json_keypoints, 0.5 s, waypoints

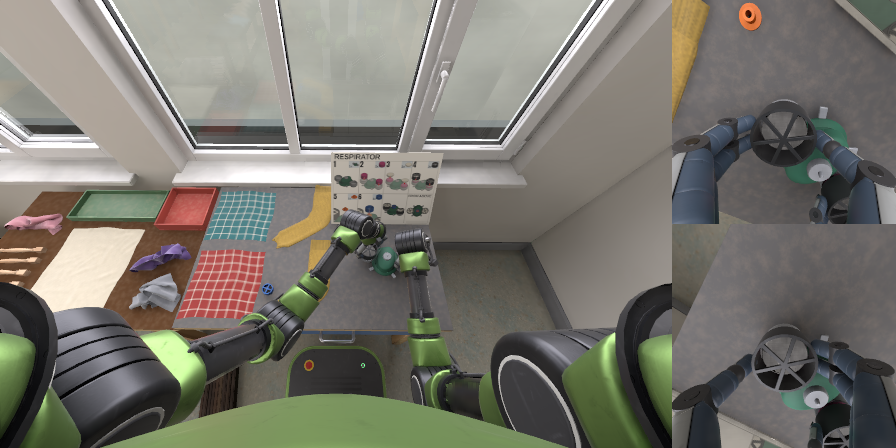R 462 -261 825, -1 0 -100, -67 74 0, 58, tips 0 -38 145, 12 36 146, -12 38 147. L 508 -123 825, 0 0 -100, 45 -89 0, 59, tips 0 38 145, 12 -38 146, -12 -38 146. Base. Head 0 57. Camera 103 -1 1633, 54 0 -84, 0 -100 0
{"right": {"points": [462.3, -261.0, 944.8, 487.8, -290.5, 824.8, 435.5, -232.3, 824.9], "thumb": [0.0, -38.2, 145.2], "index": [11.5, 36.4, 146.3], "middle": [-11.5, 37.9, 146.5]}, "left": {"points": [508.2, -123.6, 945.4, 526.0, -158.7, 825.4, 490.8, -88.1, 825.4], "thumb": [0.0, 38.3, 145.2], "index": [11.5, -38.0, 146.5], "middle": [-11.5, -37.5, 146.4]}, "base": [0.0, 0.0, 0.000], "head": [0.002, 0.999]}

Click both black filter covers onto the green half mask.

{"right": {"points": [462.2, -261.1, 938.8, 482.6, -284.8, 818.8, 440.7, -238.2, 818.9], "thumb": [0.0, -29.5, 144.2], "index": [11.5, 29.0, 145.4], "middle": [-11.5, 30.4, 145.6]}, "left": {"points": [508.1, -124.0, 939.0, 522.5, -152.2, 819.0, 494.2, -95.5, 819.0], "thumb": [0.0, 29.6, 144.2], "index": [11.5, -30.6, 145.5], "middle": [-11.5, -30.1, 145.4]}, "base": [0.2, 0.0, 0.000]}
